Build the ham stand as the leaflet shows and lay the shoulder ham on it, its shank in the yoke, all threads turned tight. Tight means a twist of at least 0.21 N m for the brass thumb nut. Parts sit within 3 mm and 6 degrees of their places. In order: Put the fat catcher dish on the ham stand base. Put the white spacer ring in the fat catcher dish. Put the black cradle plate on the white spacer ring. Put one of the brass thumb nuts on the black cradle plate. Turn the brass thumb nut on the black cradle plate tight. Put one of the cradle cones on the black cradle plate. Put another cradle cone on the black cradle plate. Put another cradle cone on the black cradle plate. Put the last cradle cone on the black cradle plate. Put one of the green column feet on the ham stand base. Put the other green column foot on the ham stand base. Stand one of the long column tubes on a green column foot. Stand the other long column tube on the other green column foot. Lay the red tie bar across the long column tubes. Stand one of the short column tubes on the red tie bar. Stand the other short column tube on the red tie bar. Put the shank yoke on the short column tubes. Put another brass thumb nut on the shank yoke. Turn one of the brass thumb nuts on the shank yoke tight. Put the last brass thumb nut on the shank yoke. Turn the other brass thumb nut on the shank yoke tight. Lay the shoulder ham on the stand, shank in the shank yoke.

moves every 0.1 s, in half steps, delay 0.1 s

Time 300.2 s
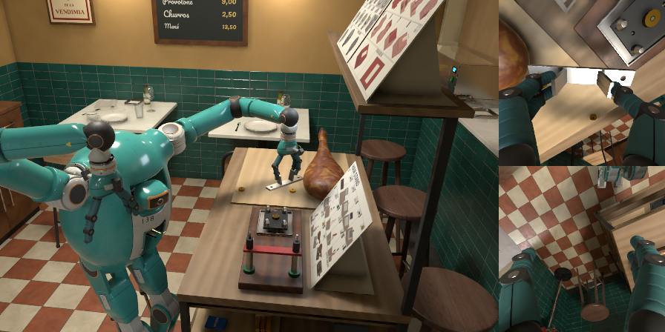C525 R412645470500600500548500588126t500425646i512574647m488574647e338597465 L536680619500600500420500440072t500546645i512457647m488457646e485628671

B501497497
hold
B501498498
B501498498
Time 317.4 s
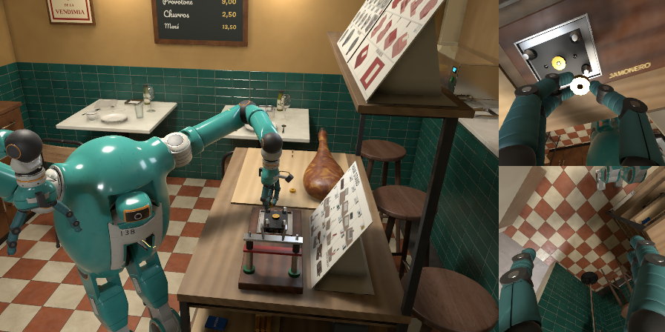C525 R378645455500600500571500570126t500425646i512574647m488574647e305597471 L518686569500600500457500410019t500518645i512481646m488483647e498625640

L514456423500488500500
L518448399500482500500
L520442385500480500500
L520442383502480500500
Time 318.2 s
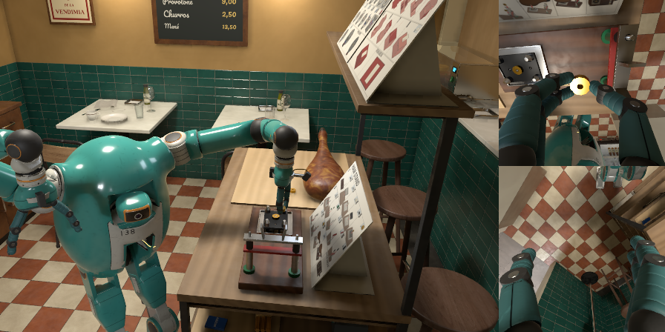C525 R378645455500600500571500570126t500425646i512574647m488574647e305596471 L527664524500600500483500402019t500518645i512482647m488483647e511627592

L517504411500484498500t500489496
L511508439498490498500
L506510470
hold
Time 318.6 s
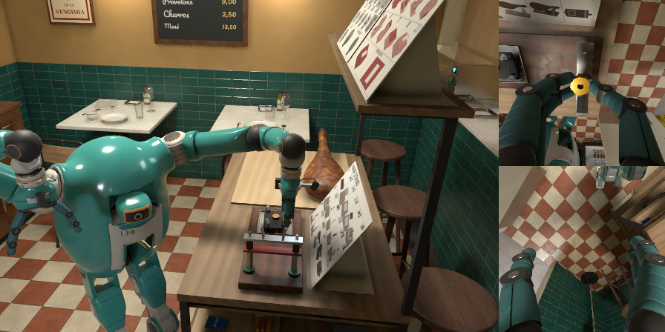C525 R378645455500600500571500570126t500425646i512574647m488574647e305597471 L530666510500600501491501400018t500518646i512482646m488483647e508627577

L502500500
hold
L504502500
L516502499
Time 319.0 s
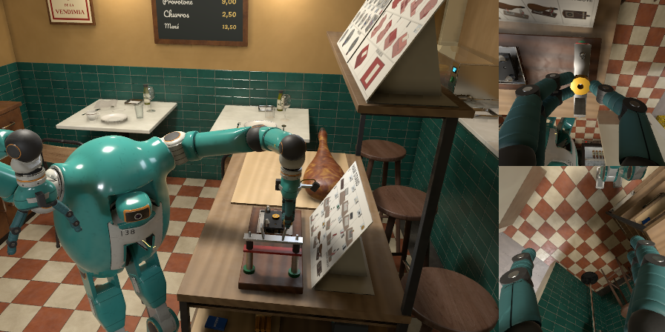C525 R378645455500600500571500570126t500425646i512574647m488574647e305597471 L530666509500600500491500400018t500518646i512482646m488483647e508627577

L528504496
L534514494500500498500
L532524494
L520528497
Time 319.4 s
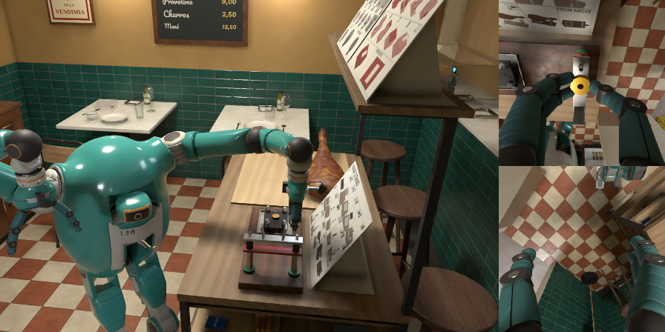C525 R378646455500600500572500570126t500425646i512574647m488574647e305597471 L537669509501600500491500400018t500518646i512482646m488483647e508628574

L506528498
L500522500
L500514502
L500512500
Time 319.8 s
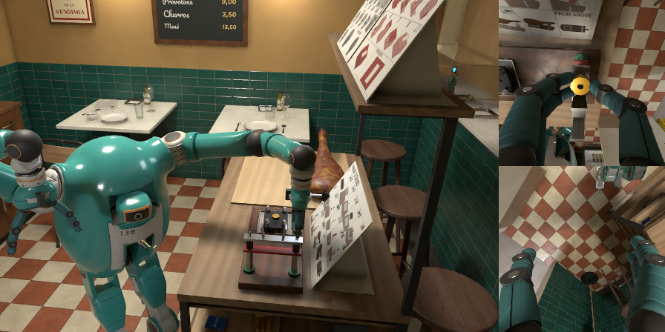C525 R378645455500600500571500570126t500425646i512574647m488574647e305597471 L538673509501600500491500400018t500518646i512482646m488483647e508631575

L500514500
L500516500
L500514500
L500508500
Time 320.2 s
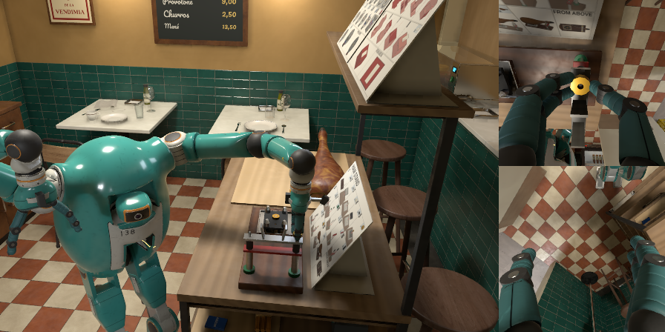C525 R378645455500600500571500570126t500425646i512574647m488574647e305597471 L537676508501600500491500400018t500518646i512482646m488483647e509632575

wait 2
L502502500t500494498i500504499m500504499
Lt500501500i500501500m500501500
Lt500502500i500499500m500498500
Lt500503500i500497500m500497500
Lt500503500i500496500m500496500
L500500500t500508500i500492500m500491500
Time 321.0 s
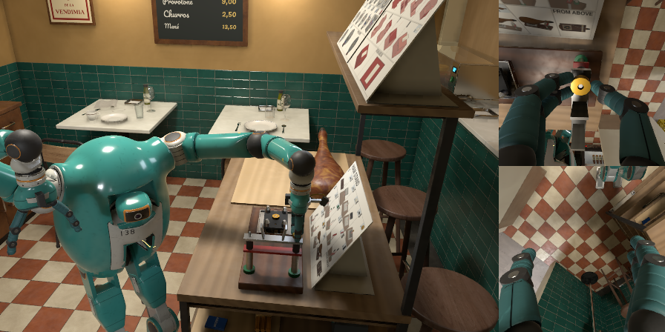C525 R378646455500600500571500570126t500425646i512574647m488574647e305597471 L538677509501600500491500400024t500521646i512480647m488481647e509632575

Lt500515500i500485500m500485500
Lt500521500i500478500m500478500
Lt500525500i500474500m500475500
Lt500524500i500475500m500475500
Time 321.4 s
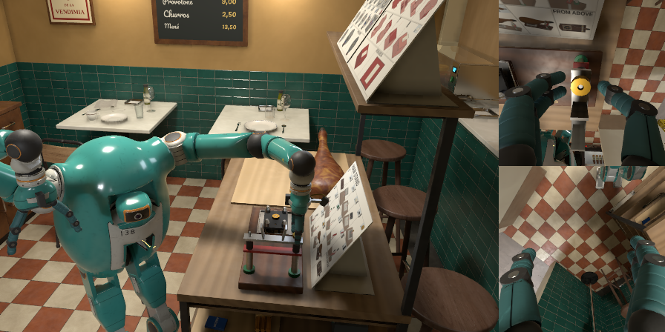C525 R378645455500600500571500570126t500425646i512574647m488574647e305597471 L538677509501600500491500400059t500539646i512462647m488463647e509632575

Li500484499m500483499
Lt500509499i500492499
hold
hold
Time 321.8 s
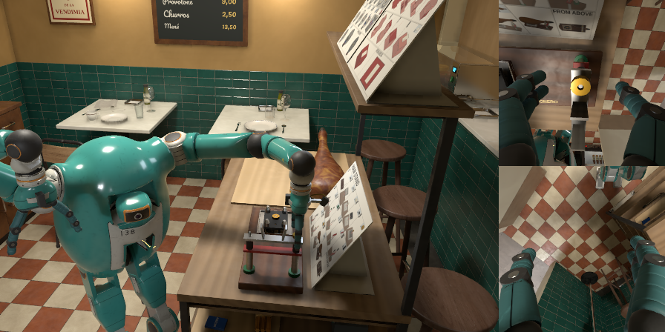C525 R378645455500600500571500570126t500425646i512574647m488574647e305597471 L538677509501600500491500400099t500558646i512442647m488443647e509632575

hold
hold
L501500510
L502500528500500502500
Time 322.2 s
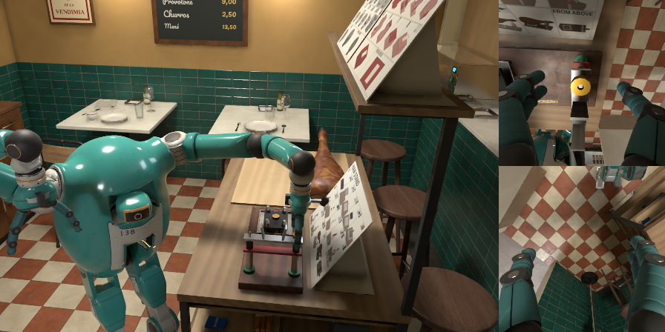C525 R378646455500600500572500570126t500425646i512574647m488574647e305597471 L538677509501600500491500400100t500559645i512442646m488442646e509632576

L506500542
L505500546
L493500546
L475500547
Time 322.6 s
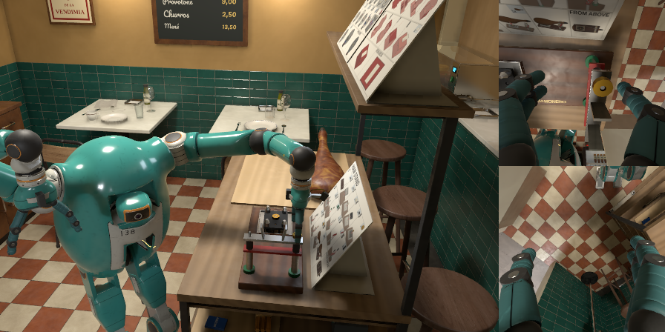C525 R378645455500600500571500570126t500425646i512574647m488574647e305597471 L538677519501600500491500400100t500559645i512442646m488442646e511632586

L473500547
L487500545t500495501
L510500535t500494501
L533500516500498502500t500494501
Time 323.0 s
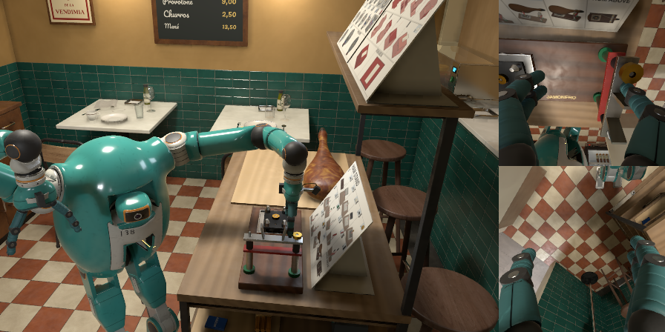C525 R378645455500600500571500570126t500425646i512574647m488574647e305597471 L534677527501600500490500400101t500560645i512442646m488442646e512632596

L546502493
L558502473
L540504458t500505500
L515502455t500508499
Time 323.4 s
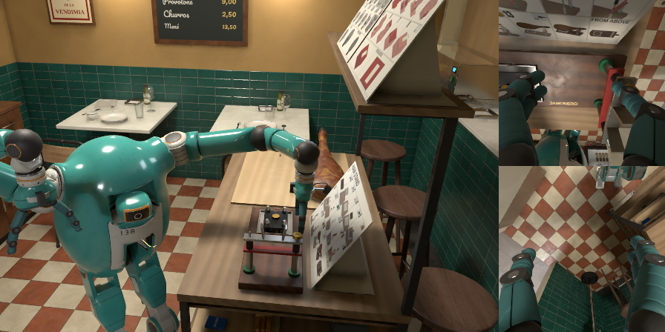C525 R378646455500600500571500570126t500425646i512574647m488574647e306597471 L544677524499600500491500400093t500552646i512442646m488442646e512633589

L488498465t500509499
L467498486t500504499
L458500508t500501500
L457502526
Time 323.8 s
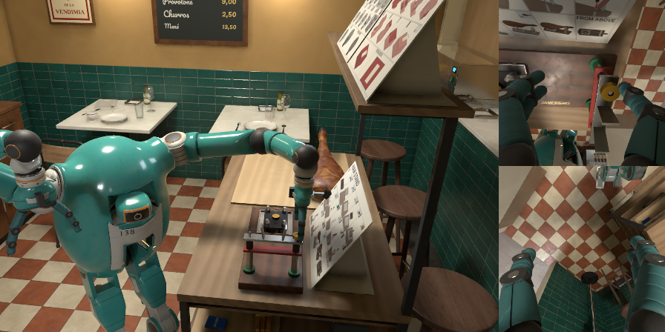C525 R378645455500600500572500570126t500425646i512574647m488574647e305597471 L539677520500600500491500400104t500563645i512442646m488442646e511633587

L466500538t500495501
L484500543t500492501
L510500533t500491501
L535502516t500493501
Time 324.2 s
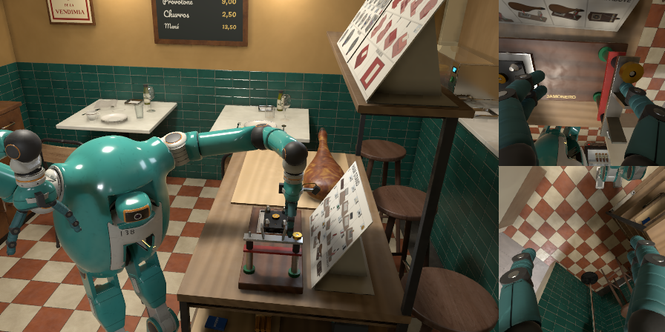C525 R378645455500600500571500570126t500425646i512574647m488574647e305597471 L535677527500600500491500400100t500559645i512442646m488442646e512632596

L546502493t500499500
L552502473t500503500
L536502460t500507500
L514502457t500510499
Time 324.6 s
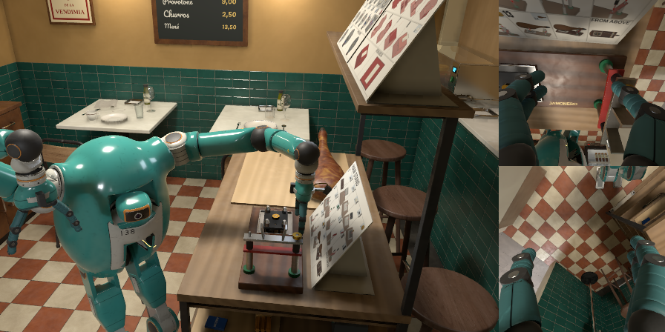C525 R378645455500600500571500570126t500425646i512574647m488574647e306597471 L544677524499600500491500400093t500552646i512442646m488442646e512633589

L488500467t500510499
L467498486t500505499
L458498506t500501500
L457500526t500498500
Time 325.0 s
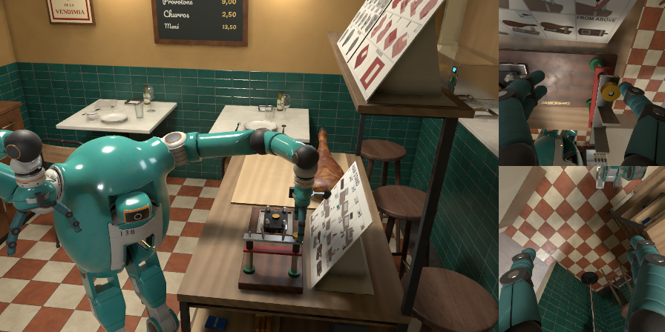C525 R378645455500600500572500570126t500425646i512574647m488574647e305597471 L538677520500600500491500400105t500564645i512442646m488442646e511633587

L466502536t500495501
L486500541t500492501
L510500535t500491501
L535502518t500492501
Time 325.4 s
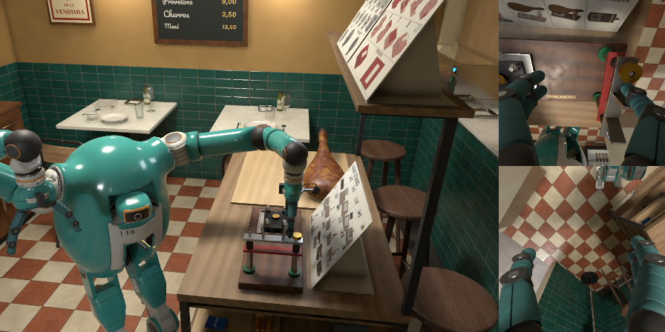C525 R378645455500600500571500570126t500425646i512574647m488574647e305597471 L534677527500600500491500400100t500559645i512442646m488442646e512633596

L546502495t500495501
L552502473t500500501
L536502460t500504500
L514502457t500508499
